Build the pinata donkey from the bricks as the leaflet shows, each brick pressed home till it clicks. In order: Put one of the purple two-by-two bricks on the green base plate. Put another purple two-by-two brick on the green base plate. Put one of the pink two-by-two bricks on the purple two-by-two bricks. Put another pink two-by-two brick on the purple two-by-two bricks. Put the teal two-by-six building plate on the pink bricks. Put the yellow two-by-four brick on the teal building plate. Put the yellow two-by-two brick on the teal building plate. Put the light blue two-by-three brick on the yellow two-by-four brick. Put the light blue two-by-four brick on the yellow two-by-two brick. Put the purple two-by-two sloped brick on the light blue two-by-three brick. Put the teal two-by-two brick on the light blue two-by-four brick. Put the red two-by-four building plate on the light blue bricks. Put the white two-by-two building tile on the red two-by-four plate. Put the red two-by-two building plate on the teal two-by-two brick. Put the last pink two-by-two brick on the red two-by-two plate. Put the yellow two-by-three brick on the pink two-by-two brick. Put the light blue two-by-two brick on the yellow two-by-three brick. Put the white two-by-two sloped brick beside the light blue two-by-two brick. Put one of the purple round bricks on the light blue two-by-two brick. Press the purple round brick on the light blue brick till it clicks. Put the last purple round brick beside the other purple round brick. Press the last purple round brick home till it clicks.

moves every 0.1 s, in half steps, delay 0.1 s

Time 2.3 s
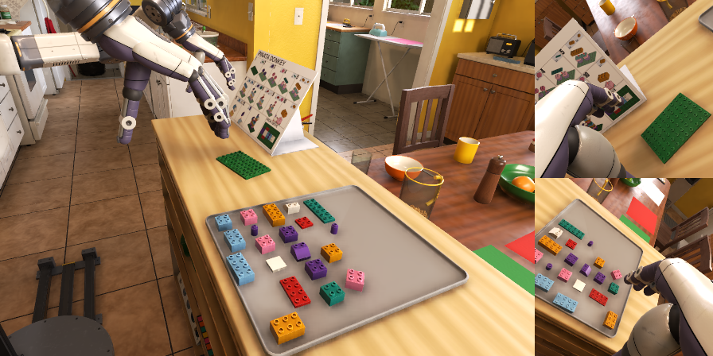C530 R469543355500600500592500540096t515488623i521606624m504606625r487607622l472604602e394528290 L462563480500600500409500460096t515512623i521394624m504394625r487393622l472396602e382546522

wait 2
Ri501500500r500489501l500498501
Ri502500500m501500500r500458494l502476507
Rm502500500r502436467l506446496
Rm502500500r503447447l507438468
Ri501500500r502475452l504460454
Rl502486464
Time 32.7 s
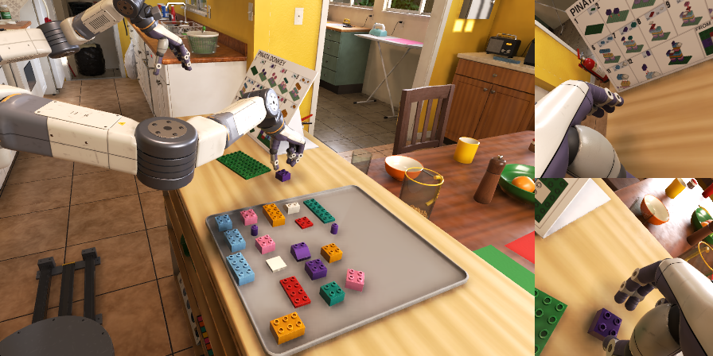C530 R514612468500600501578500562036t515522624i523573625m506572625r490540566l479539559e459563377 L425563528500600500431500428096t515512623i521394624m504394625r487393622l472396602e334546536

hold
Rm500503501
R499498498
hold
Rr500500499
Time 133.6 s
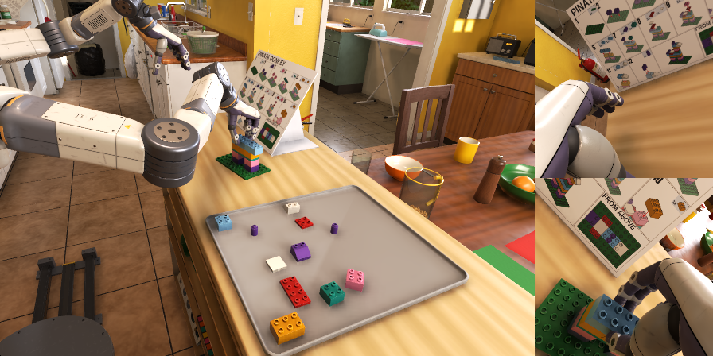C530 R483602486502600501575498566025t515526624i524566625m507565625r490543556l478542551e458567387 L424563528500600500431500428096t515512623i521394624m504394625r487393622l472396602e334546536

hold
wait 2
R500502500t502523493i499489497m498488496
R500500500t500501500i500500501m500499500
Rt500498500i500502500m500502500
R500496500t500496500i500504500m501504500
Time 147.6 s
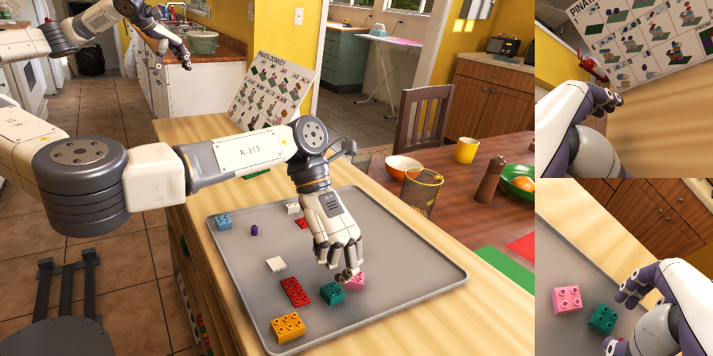C530 R531607361500600501551501414040t515519624i523574626m506575625r490540566l478539559e447555338 L424563528500600500431500428096t515512623i521394624m504394625r487393622l472396602e334546536

R505528489
hold
hold
hold
R500516500
R500532500500498500500
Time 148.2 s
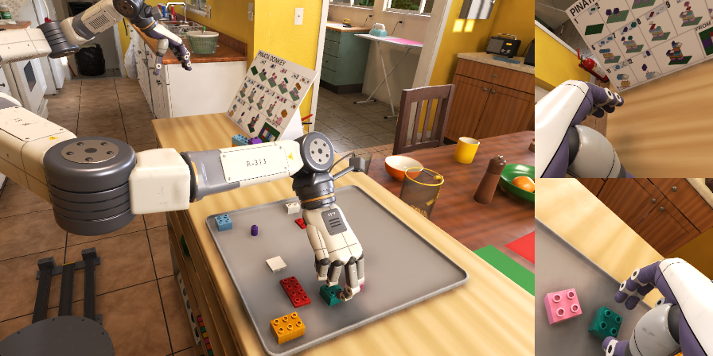C530 R532612358500600500546500411040t515519624i523574626m506575625r490540566l478539559e448556340 L424563528500600500431500428096t515512623i521394624m504394625r487393622l472396602e334546536

R500538500
R500528500
R500516500
hold
hold
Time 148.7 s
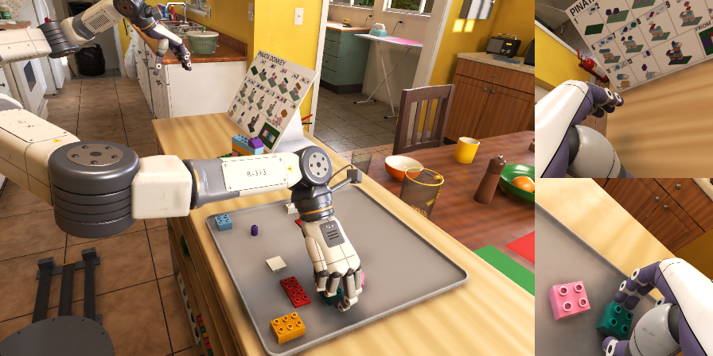C530 R532618358500600500547500412040t515519624i523574626m506575625r490540566l478539559e448557340 L425563528500600500431500428096t515512623i521394624m504394625r487393622l472396602e334546536

hold
Rt500505500i500494500m500495500
hold
Ri500494500m500495500
Rt500504500i500494500m500495500
Rt500504500i500494500m500495500
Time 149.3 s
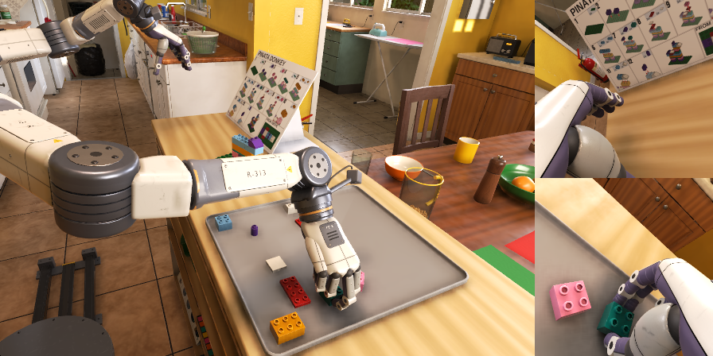C530 R532618358500600500547500412031t515524624i524569626m506569625r490540566l478539559e448557340 L425563528500600500431500428096t515512623i521394624m504394625r487393622l472396602e334546536

Rt500499500i500499500m500494500
Rt500504499i500497499m500498499l501500500
Rt501511498i499495498m500497498r500500498l501501498
Rt501517496i499493498m500496497r500500497
Rm500495498l501500497
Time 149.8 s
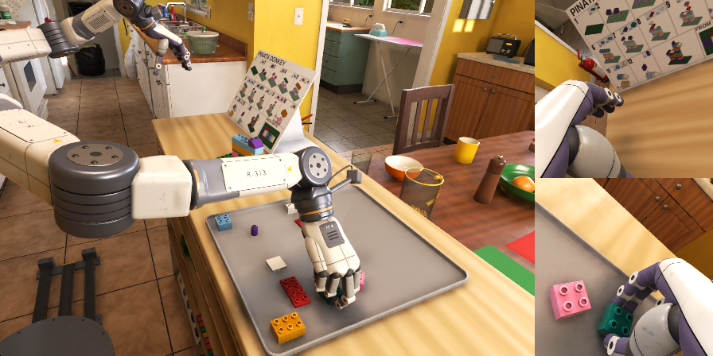C530 R532618358500600500547500412028t515524624i524566626m506567625r490541565l479539558e448557340 L425563528500600500431500428096t515512623i521394624m504394625r487393622l472396602e334546536

Rt501516496i499492498m500493498r500500497l501500498
Rr500500497l501500498
Rt502515497l500500498
Rr500500497l500500498
R500490500
R500470500r500501497l500501498
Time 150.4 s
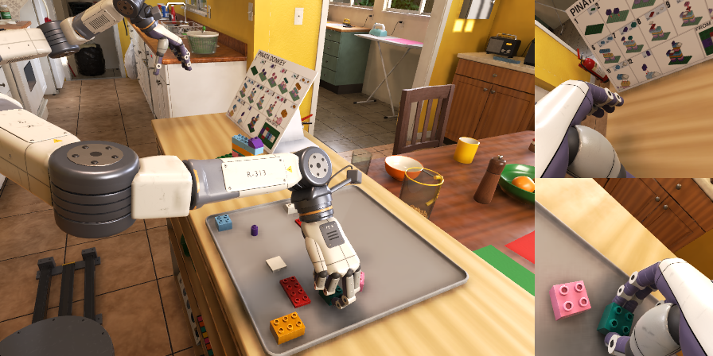C530 R532618358500600500547500412027t515525624i524566626m507567625r490540560l479539554e448557340 L425563528500600500431500428096t515512623i521394624m504394625r487393622l472396602e334546536

R497448507502496499500
R493430519502488499500
R484428537500478500500r500501498l500501498
R477436559500468500500
R468448579500462500500
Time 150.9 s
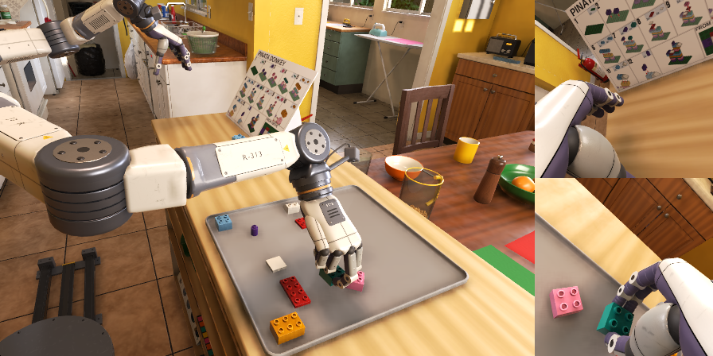C530 R531606361500600500553500415027t515525625i524566626m507567625r490541557l478541552e447554338 L425563528500600500431500428096t515512623i521394624m504394625r487393622l472396602e334546536

R465458591500460500500t502515496r499501499l500501500
R462464598500460500500
R459468604500458500500
R457472608500458500500
R456474611500460500500
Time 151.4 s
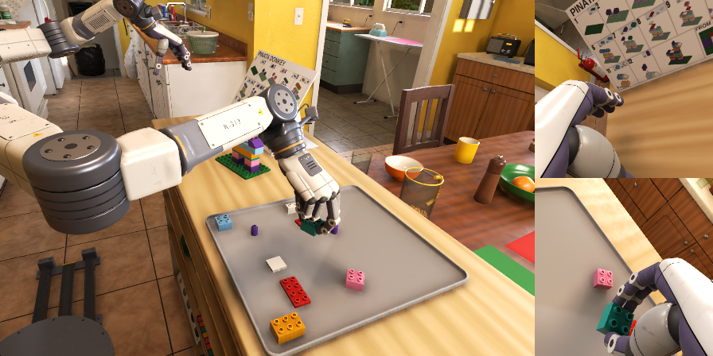C530 R523596383500600500577500436027t515525624i524566626m507567625r489542556l478542551e446553337 L425563528500600500431500428096t515512623i521394624m504394625r487393622l472396602e334546536

R456476611500460500500
R456480611500460500500
R456484611501460502500e521506539
R456484614501462502500
R456484614500462500500
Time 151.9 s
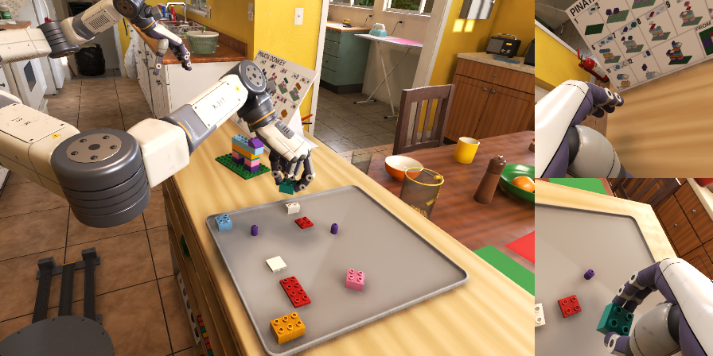C530 R512591409501600500594499465027t515525624i524566626m507567625r489542556l478542551e450555344 L425563528500600500431500428096t515512623i521394624m504394625r487393622l472396602e334546536

R454488615500460500500
R455490612500460500500
R456492614501460502500
R456492614502460499500
R456494611502462499500e517504565
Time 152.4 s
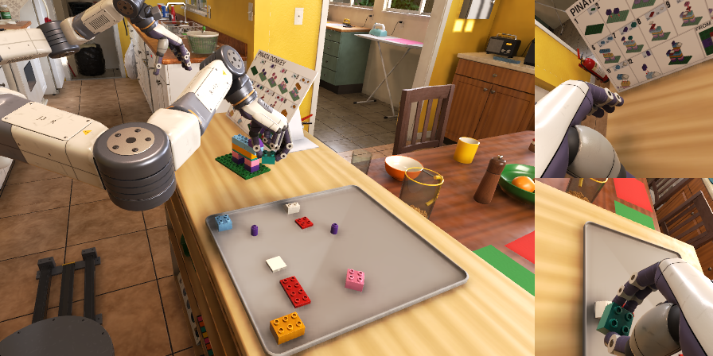C530 R501588436501600500600499496027t515525624i524566626m507567625r489542556l478542551e455558358 L425563528500600500431500428096t515512623i521394624m504394625r487393622l472396602e334546536

R455496612502460499500
R456498611500460500500
R456500611501458502500
R457504608501460502500
R459508604500460500500
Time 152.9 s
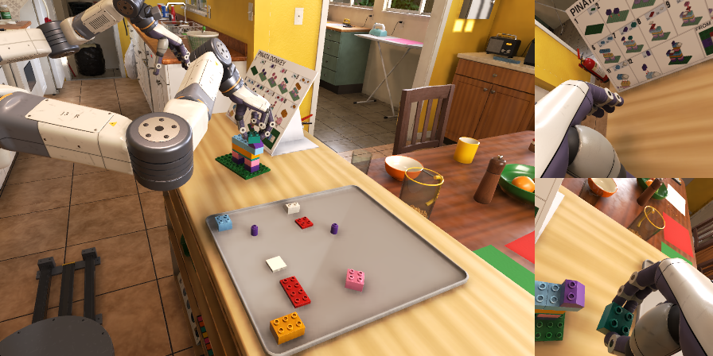C530 R491587462501600500596499529027t515525624i524566626m507567625r489542556l478542551e459560374 L424563528500600500431500428096t515512623i521394624m504394625r487393622l472396602e334546536

R460510599502458499500
R465514588502458499500
R471520575503460501500e498504540
R479526555500470500500e497506528
R486528533502482499500
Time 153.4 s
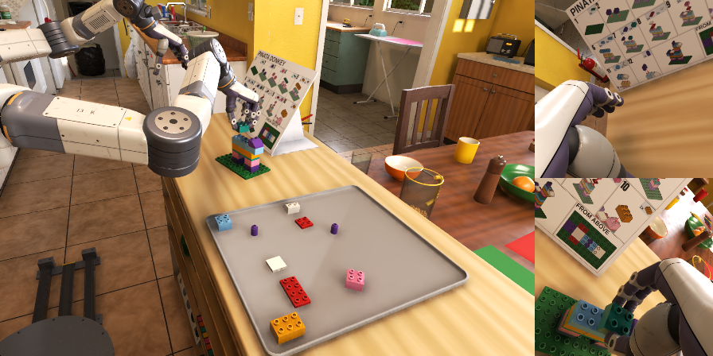C530 R482590485500600501581499559027t515525624i524566626m507567625r489542556l478542551e459563389 L424563528500600500431500428096t515512623i521394624m504394625r487393622l472396602e334546536

R493524514502492499500
hold
hold
hold
hold
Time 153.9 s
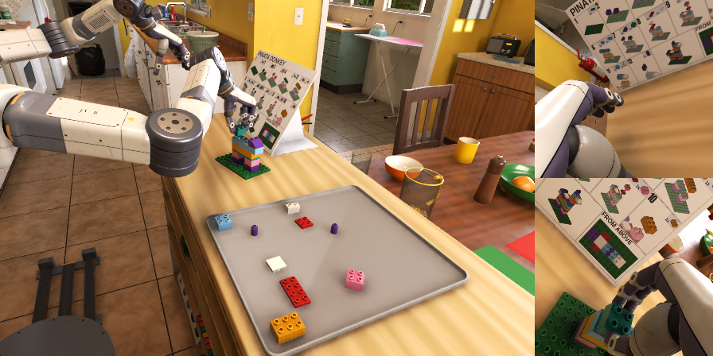C530 R480594489501600501575499566027t515525624i524566626m507567625r489542556l478542551e459564390 L425563528500600500431500428096t515512623i521394624m504394625r487393622l472396602e334546536

R502506499498502501500
R503510501499504503500
R503514501
R501510502
R500506500
hold
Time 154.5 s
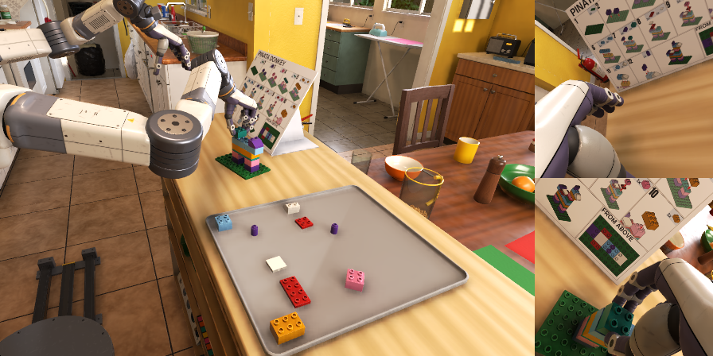C530 R481596489500600501577500564027t515525624i524566626m507567625r489542556l478542551e458565391 L425563528500600500431500428096t515512623i521394624m504394625r487393622l472396602e334546536

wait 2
R500508500t501519495i499490498m499491497
R500516500t503532488i498483495m499485494r500500501l501499501
R500522500t505543480i497477491m499480490
R500526500
Rt505543480i497476491m498479491r500501499l500500499
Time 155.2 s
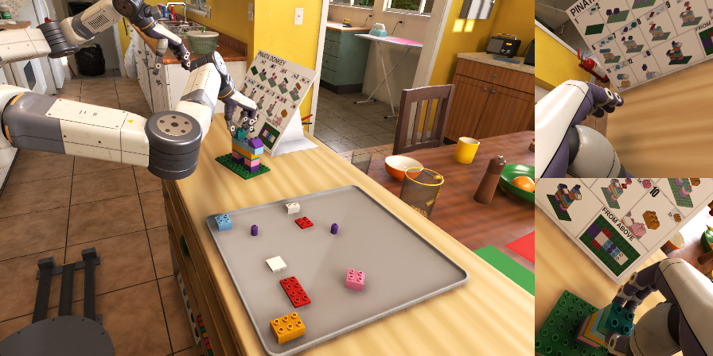C530 R480597489500600502577499564025t515526624i524566626m507566625r490542557l478541552e458566390 L424562528500600500431500428096t515512623i521394624m504394625r487393622l472396602e334546536

hold
R500512500m498479491l500501499
R500504500
R500502500
hold
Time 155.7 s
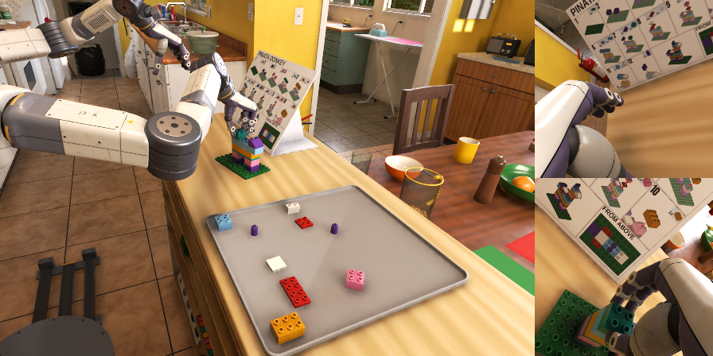C530 R481597489500600501577499564025t515526624i526566626m506566625r490543556l478542551e458566390 L424563528500600500431500428096t515512623i521394624m504394625r487393622l472396602e334546536

hold
R500502500t504534486i496482494m499484493
R501500502t501512497i498494498m500494498
Rt500499500i500501500m500501500
R500498500t500497500i501503500m500503500
R500484500t500496500i501505500m500505500
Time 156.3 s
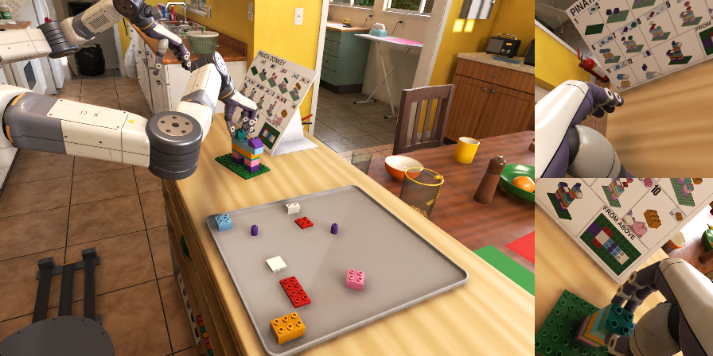C530 R481597489500600501577500564029t515523624i525567626m506567625r490543556l478542551e458566391 L424563528500600500431500428096t515512623i521394624m504394625r487393622l472396602e334546536

R500468500t500494500i499509500m500509500r500498503l500498503
R500454500t500495500i498507500m500506500r500499503l500499503
R500456500t500498500i498504500m500503500r500498507l501498506
R500470500i499500500m500499500r500500504l501499503
Rt500501500r500499503
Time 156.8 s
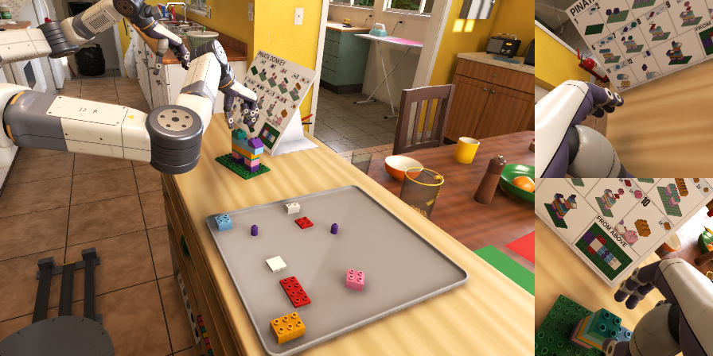C530 R481589489500600501577500564042t515518624i524575626m506575625r490541561l478540555e459563392 L424563528500600500431500428096t515512623i521394624m504394625r487393622l472396602e334546536

Rt500501500r500500502l500500502
Rr500500502
Rr500500502
Ri500501500
Rt500493501i498509501m499490495
Rt500482501i496520501m499478480r500500501
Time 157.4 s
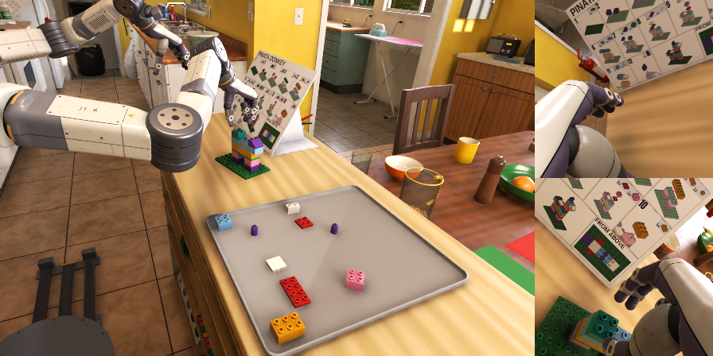C530 R481589489500600501577500564041t515519624i524575626m506574625r490541564l478540558e459562392 L424563528500600500431500428096t515512623i521394624m504394625r487393622l472396602e334546536

Rt500473500i495527499m500471460r500499501l501500501
Rt500475498i494522497m501480456
Ri495512497m501492470r500499501
Rm501498490r500500501l500499501
Rm500500496
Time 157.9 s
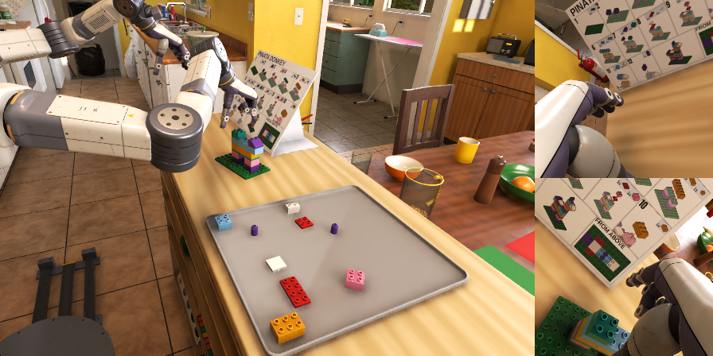C530 R481589489500600501577500564070t515489623i516605624m506544577r490540566l479540559e459562392 L424563528500600500431500428096t515512623i521394624m504394625r487393622l472396602e334546536

hold
R503494493499496498500t500515501i499489501
R506482479499492498500t500516500
R512472456500482500500t500514498i499487500
R519474427500474500500t500509493i500488490
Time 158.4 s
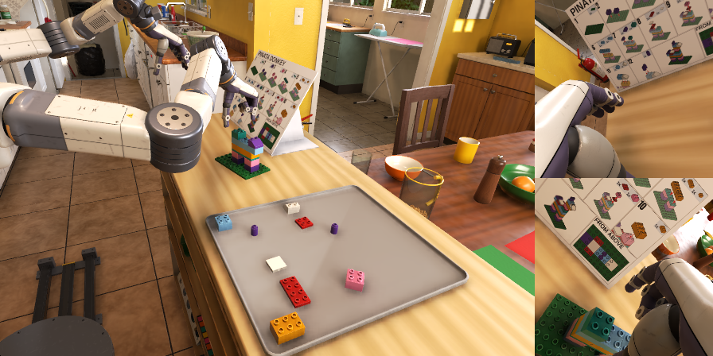C530 R481587487500600500574499567053t515502624i515595625m506544574r490540566l478539560e459562391 L425563529500600500431500428096t515512623i521394624m504394625r487393622l472396602e334546536

R527480403500468500500i500493495e499486395
R529490389500466500500t500503494i500495492e493484385
R532494382501466502500t500502497i500501500
R532502382499466503500t500507499i501494499m500500499r500500499l501500499
R532504382498468501500t500501498i500499499m501500500r500500499l501500500
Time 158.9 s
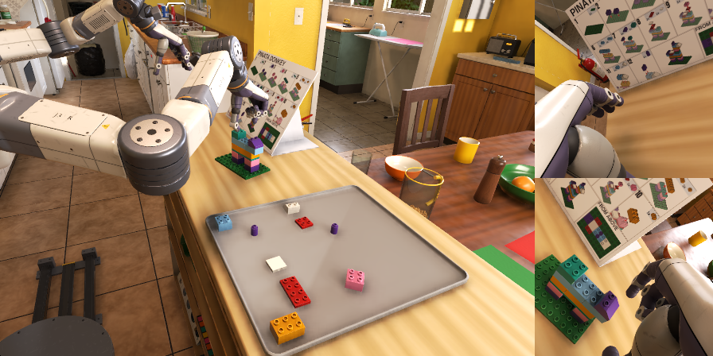C530 R488583463500600501555499584040t515509616i515585618m506544574r490540566l478539560e458559367 L425563528500600500431500428096t515512623i521394624m504394625r487393622l472396602e334546536

R532508382500470500500t500505498i500495498m500500499l500500499
R533508380500470500500t501508497i501492498m500500497r500500497l500501498
R532512382500470500500t501512498i502489498l501500497
R532514382498470501500t500496500i500504499m500500501r500500501l500500501
R532518382500470500500r500500502
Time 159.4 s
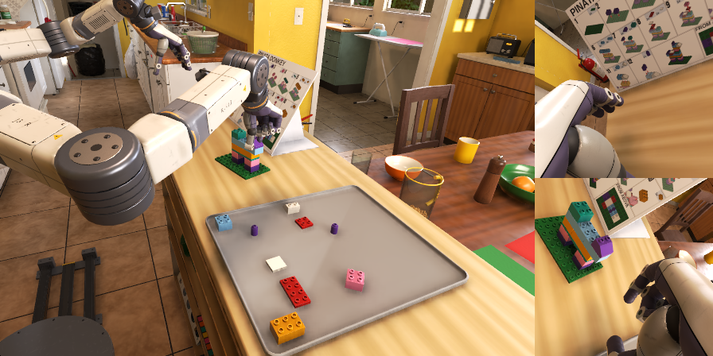C530 R495585435500600500532500595023t516521613i516573615m506544571r490540563l479539557e450555344 L424563528500600500431500428096t515512623i521394624m504394625r487393622l472396602e334546536

R532518382500470500500l500500502
R532520382500470500500r500500501
R532522382498470501500
R533524384500470500500
R531528385499470498500
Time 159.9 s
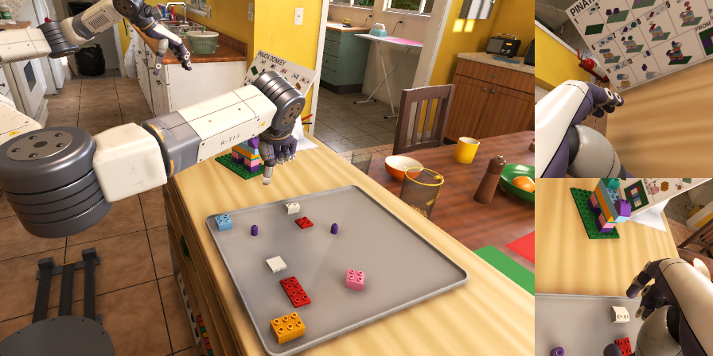C530 R503590407499600500509500600038t515511614i515583615m506544574r490540566l479539559e442550332 L424563528500600500431500428096t515512623i521394624m504394625r487393622l472396602e334546536

R531532385499470498500
R530536386497470499500
R530538386498468501500
R530544391500468500500
R530550393500468500500
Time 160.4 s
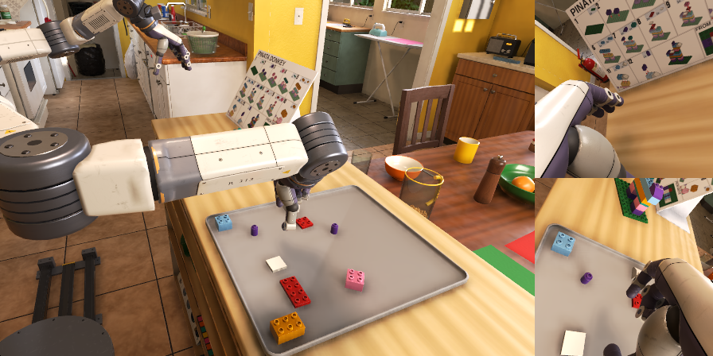C530 R510598380500600500484500599038t515511614i515583615m506544574r490540566l479539559e441549330 L424563528500600500431500428096t515512623i521394624m504394625r487393622l472396602e334546536

R526556406499468498500
R523560422497470499500
R515558447497476499500
R509552470497486499500
R503538486497492499500
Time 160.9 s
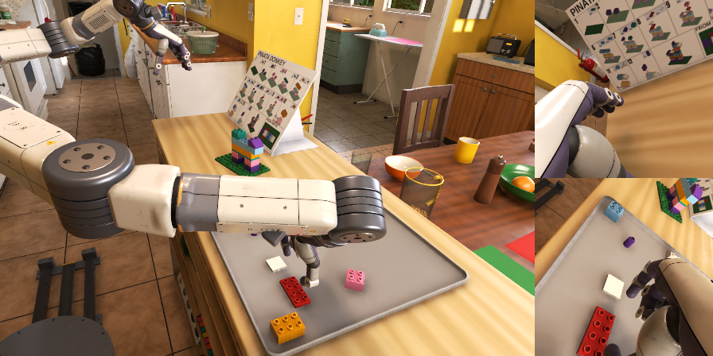C530 R515611361500600501463499593038t515511614i515583615m506544574r490540566l479539559e448557340 L425563528500600500431500428096t515512623i521394624m504394625r487393622l472396602e334546536

hold
hold
hold
R503518501
R504536499500498500500
R503544498
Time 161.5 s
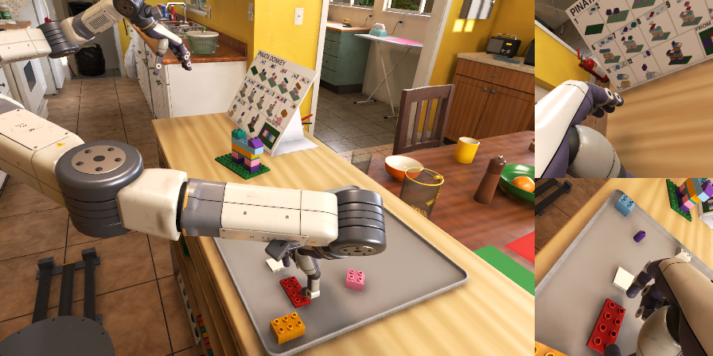C530 R515615360500600500460500592038t515511614i515583615m506544574r490540566l479539559e449559343 L424563528500600500431500428096t515512623i521394624m504394625r487393622l472396602e334546536

R502534499
R500522500
R500512500
hold
hold
